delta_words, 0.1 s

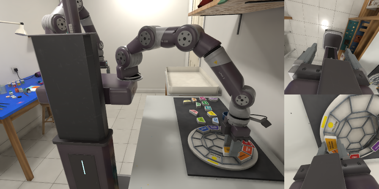R 328 447 497, -1 100 1, 5 -1 100, 36. L -297 318 1099, 0 100 0, 99 0 -11, 94. Base. Camera 1342, -1 38 92, 100 4 0

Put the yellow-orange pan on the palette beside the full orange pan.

R right 1 down 5 near 4 cw 4 close 10 L right 0 tipaway 0 B500500500
